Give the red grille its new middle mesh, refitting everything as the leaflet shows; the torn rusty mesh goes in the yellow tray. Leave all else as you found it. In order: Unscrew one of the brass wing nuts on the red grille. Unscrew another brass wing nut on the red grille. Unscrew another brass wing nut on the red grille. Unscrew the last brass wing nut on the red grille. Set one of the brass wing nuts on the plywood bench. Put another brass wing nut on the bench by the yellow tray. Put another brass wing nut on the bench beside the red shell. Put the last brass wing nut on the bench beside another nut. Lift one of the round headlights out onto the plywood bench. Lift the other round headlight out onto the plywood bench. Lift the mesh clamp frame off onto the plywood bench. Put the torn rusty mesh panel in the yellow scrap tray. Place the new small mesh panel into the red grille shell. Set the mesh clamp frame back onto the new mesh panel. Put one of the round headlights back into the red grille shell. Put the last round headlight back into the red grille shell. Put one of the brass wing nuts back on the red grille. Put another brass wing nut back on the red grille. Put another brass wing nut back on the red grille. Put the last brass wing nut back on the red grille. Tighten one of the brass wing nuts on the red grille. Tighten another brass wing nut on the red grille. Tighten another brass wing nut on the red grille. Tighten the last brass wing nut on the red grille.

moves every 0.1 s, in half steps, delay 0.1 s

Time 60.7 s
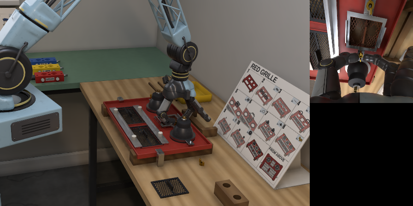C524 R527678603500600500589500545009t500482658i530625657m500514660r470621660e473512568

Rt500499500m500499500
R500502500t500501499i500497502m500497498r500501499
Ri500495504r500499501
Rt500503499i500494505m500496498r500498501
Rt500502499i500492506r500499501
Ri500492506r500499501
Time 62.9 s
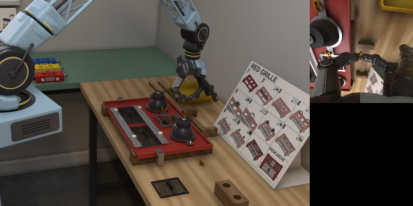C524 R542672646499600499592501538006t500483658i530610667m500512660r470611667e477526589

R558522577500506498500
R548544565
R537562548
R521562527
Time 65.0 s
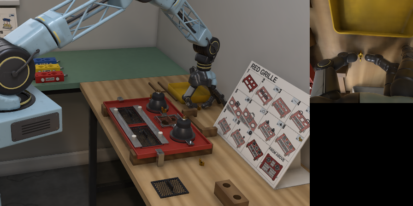C524 R557691666500600500594500535019t500477658i530617663m500520661r470617663e487553603

Ri500505496
Ri500503497
Rr500502498
R500494500i500501499
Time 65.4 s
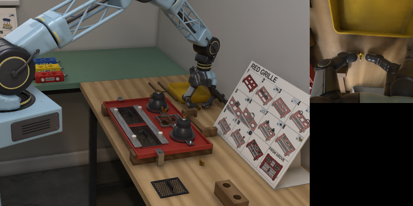C524 R557691666500600500594500535020t500477658i530623658m500521661r470623658e487553603

R500476500
R496454497
R481438484
R464432468500496500500
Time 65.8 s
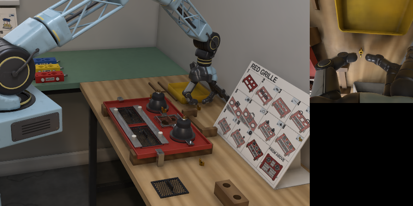C524 R556684665500600500594500535020t500477658i530625657m500521661r470625657e485550602

R448438453500494500500
R438448445500492500500
R431458439500492502500
R429462437500492502500
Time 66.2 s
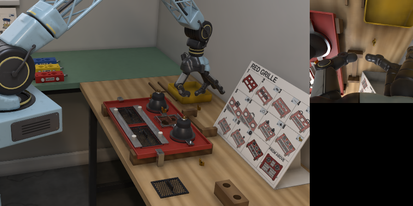C524 R545671655501600501592499540020t500477658i530624657m500521661r470625657e478532595

R427474435498490502500
R425488434498490502500e468444457
R423502434500492502500
R429512435500492502500
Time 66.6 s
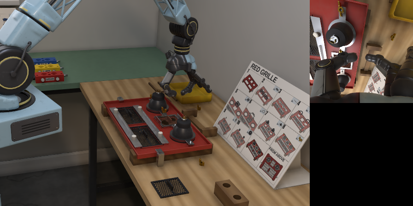C524 R529667640501600501589499546020t500477658i530624657m500521661r470625657e469516585

R441514447498492502500
R456512463497494504500
R478506479
hold
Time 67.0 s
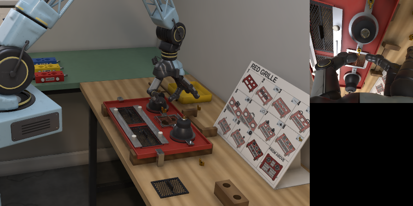C524 R518669629500600500586500551020t500477658i530624657m500521661r470625657e464510579

R500500500500500500500
hold
hold
R500508500500494500500
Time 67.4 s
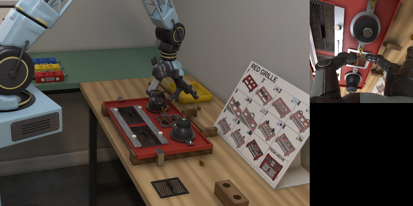C524 R517669629500600500586500551020t500477658i530624657m500521661r470625657e464510578

R500518500500488500500
R500528500500490500500
R500534500
R498534500
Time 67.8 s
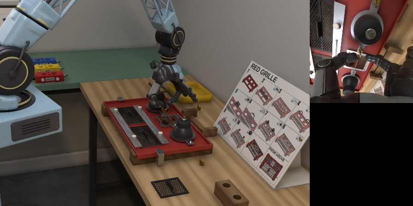C524 R517674629500600500583500556020t500477658i530624657m500521661r470625657e466511579

R500524500
R500512500
hold
hold
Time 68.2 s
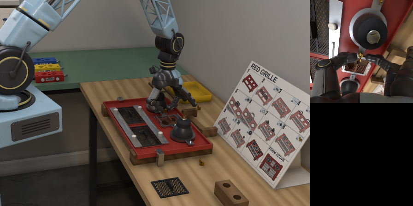C524 R517678629500600500583500556020t500477658i530624657m500521661r470625657e469514581

Rt500502500m500498500
Rt500505500m500494500
hold
Rt500504500m500494500
Rt500504500m500494500
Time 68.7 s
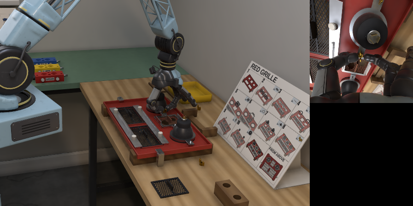C524 R517678629500600500583500556011t500481658i530624657m500516661r470625657e469514581

Rm500494500
Rt500499499m500499499
Rt500501498i500497503m500497497r500497503
Ri500494505r500495505
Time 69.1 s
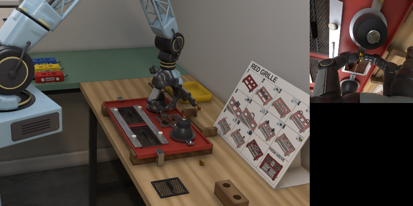C524 R517678629500600500583500556008t500482658i530624657m500513661r470625657e469514581

Rt500502499i500493506m500496498r500493506
Ri500492506m500497499r500493506
Ri500493505r500496503
Ri500494504r500496503
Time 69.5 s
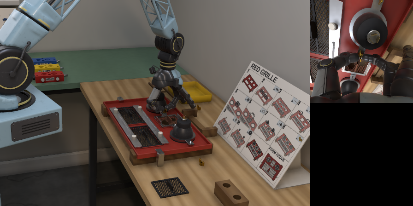C524 R517678629500600500583500556007t500482658i530616664m500512660r470617663e469514581

R500498500
R500490500i500497502r500497502
R498480500
R498462502
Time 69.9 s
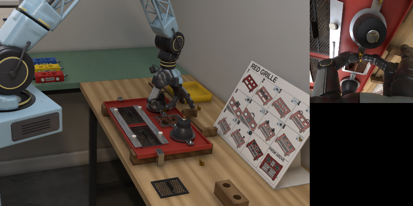C524 R517677629500600500583500556006t500482658i530611667m500512660r470614666e468514581

R497444505r500497502
R486428518500502500500
R473424531500504502500
R459442551500508502500
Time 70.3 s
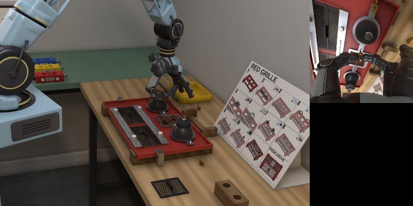C524 R515664631500600500584499555006t500482658i530611667m500512660r470611668e462508578

R448466567500510500500
R440490578498510500500
R437506579498510502500
R440524576500512502500
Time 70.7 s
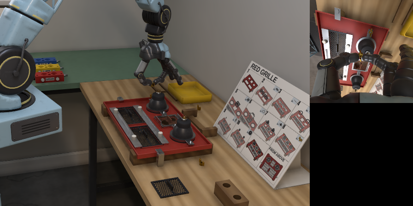C524 R503658646500600500587500549006t500482658i530611667m500512660r470611668e453504582

R445536573502512500500
R445542573502510500500
R443544572500510500500
R444546568500510500500
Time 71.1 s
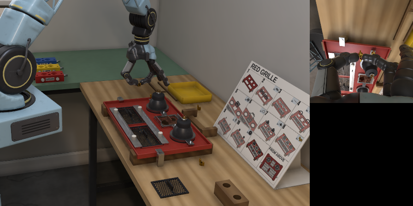C524 R490666662499600500591501541006t500482658i530611667m500512660r470611668e449509594

R449552563502508498500
R464568546502506498500
R478580528502504500500
R489570512
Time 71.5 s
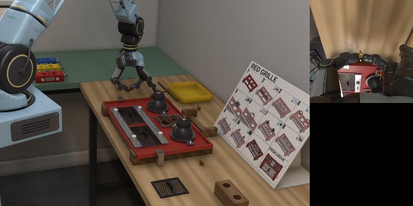C524 R480679673500600499594500535006t500482658i530611667m500512660r470611668e446518608

R497550504
R500532500
R502524500
R500512498
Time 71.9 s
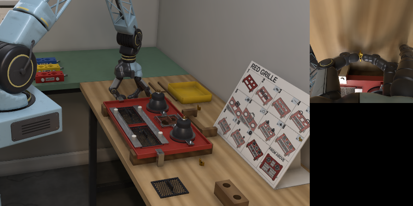C524 R479690674500600500594500535006t500482658i530611667m500512660r470610668e448525614

hold
hold
hold
Rm500498500
Rt500501500m500499500
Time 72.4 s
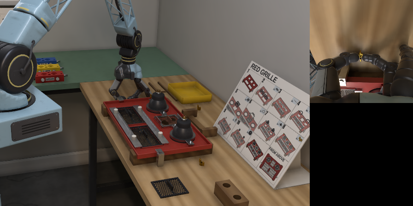C524 R479690674500600500594500535006t500482658i530611667m500512660r470611668e448526615

Rt500499500m500501500
hold
Rt500498500m500502500
Rt500498500m500502500
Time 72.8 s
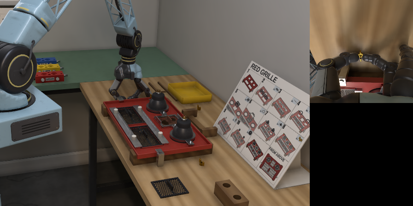C524 R479690674500600500594500535007t500482658i530611667m500512660r470611668e448526615

Rt500496500m500504500
Rt500495500i500505497m500507500r500505497
Rt500497500i500509494r500507495
Rt500499500i500510492r500512491
Ri500508494r500506495
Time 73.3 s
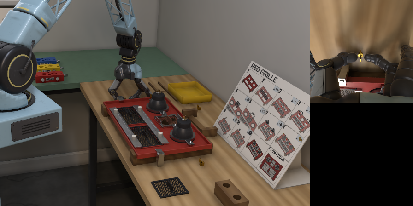C524 R479691674500600500594500535019t500477658i530615665m500519660r470616665e448526615

Ri500506495
Rr500505496
hold
R502496500r500503497
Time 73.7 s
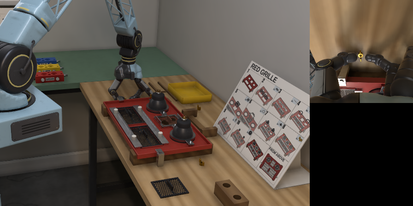C524 R479691674500600500594500535020t500477658i530624658m500520660r470622660e449526615

R502476500
R505454497
R515438489500498500500
R533432480498494500500
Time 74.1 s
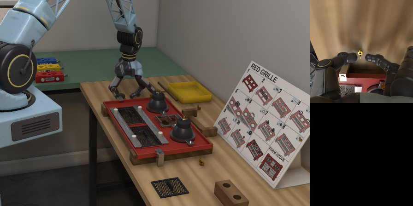C524 R480686674500600500594500535020t500477658i530624657m500520660r470624657e448523612

R553440468498490500500
R569454459500486500500e535480448
R578468454500486502500e545490450
R579478453500486502500e543496458
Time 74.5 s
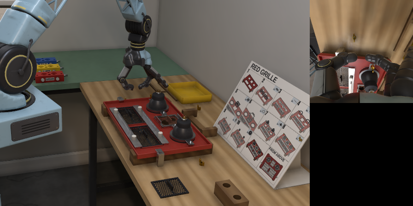C524 R490673668500600500591499542020t500477658i530624657m500520660r470625657e451516602

R565486462500488500500e535500468
R549492471498492500500
R525498485498496500500
hold
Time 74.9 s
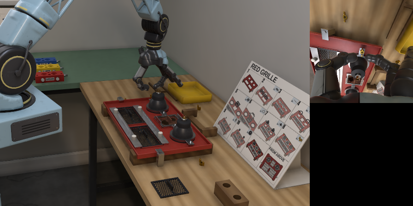C524 R505669660500600500587500550020t500477658i530624657m500520660r470625657e459516595

hold
hold
R500514500500502500500
R500530502500506500500
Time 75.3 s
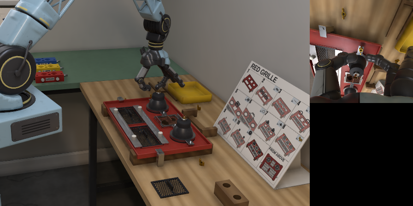C524 R506669660500600500586500550020t500477658i530624657m500520660r470625657e459516595

R500534502
R500530500
R500522498
R500518498
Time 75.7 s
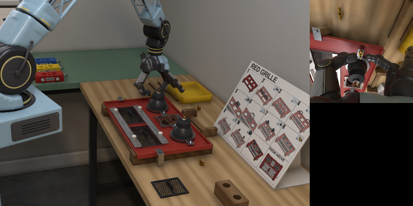C524 R506676660500600499588501548020t500477658i530624657m500520660r470625657e461519598

R500510500
hold
hold
Rt500502500m500498500
Rt500505500m500495500
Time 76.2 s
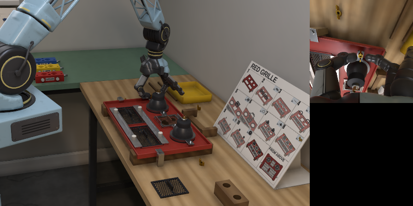C524 R506678660500600499588500548020t500477658i530624657m500520660r470625657e462521599

Rm500495500
Rt500504500m500495500
Rt500504500m500495500
Rm500495500
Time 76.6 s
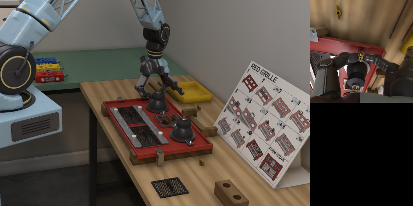C524 R506678660500600499588500548011t500481658i530624657m500516660r470625657e462521599

Rt500504500m500495500
Rt500500499m500498498r500499501
Rt500501498i500496504m500497497r500495505
Ri500494505r500493506
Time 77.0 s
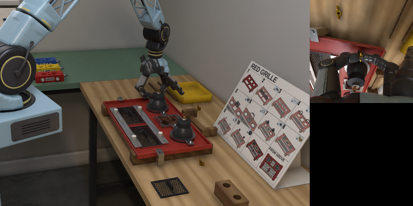C524 R506678660500600500588500548007t500483659i530624657m500513661r470625657e462521599

Rt500503499i500493505m500496499r500493506
Ri500495504r500495504
Ri500494505r500496503
Ri500494504r500497502
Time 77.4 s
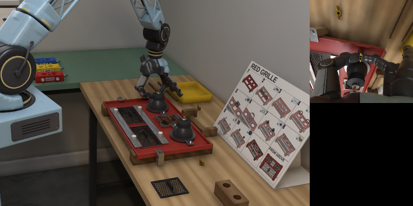C524 R506678660500600500588500548006t500483658i530617663m500512660r470617663e462521599

R500492500i500496503r500497502
R500480500r500497502
R493466507i500499501r500497502
R480460518500502500500
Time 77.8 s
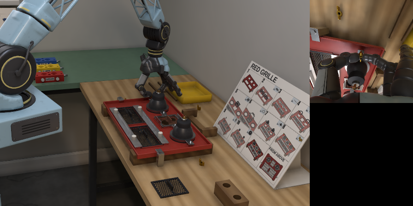C524 R506676660500600499588500548006t500483658i530612667m500512661r470613666e461519598

R459476543500506500500
R438500565500508500500i500500499r500499501
R430518576500508500500
R430524576500508500500i500499500
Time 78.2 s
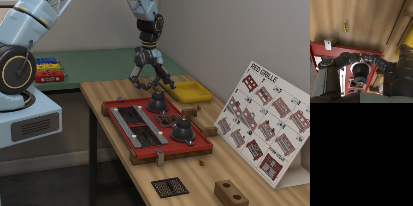C524 R497671668500600500590500545006t500483658i530611668m500513661r470611667e454518601

R433530572500508500500
R433538570502508498500
R433540568502508498500
R438538563500508500500
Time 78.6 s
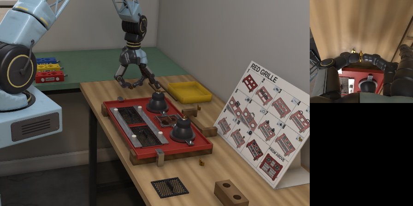C524 R482678684500600500592500539006t500483658i530610668m500513661r470611668e447524613

R459540541500506500500
R482542517
R497534504
R502524500
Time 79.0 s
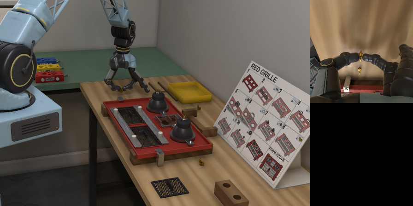C524 R472687693500600499594500535006t500483658i530610668m500513661r470611668e442531622

R500512500
R500504498502500500500
hold
Rr500501499
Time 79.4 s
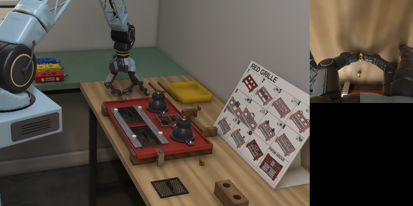C524 R472691693500600500594500535006t500483658i530610668m500512661r470611668e443533624

Rt500502499m500497499
Rt500501500m500499500r500500499
Rt500499500m500501500r500500501
hold
Rt500498500m500502500
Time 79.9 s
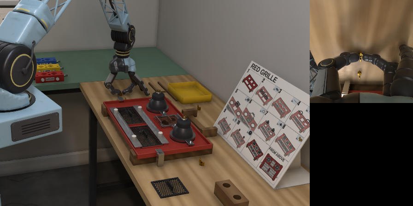C524 R472691693500600500594500535007t500483659i530610668m500513661r470612667e443533623

R500500500t500498500m500502500
Rt500496500m500504500
Rt500494500i500504497m500507500r500502498
Rt500496500i500510493r500507494
Ri500512491r500511491
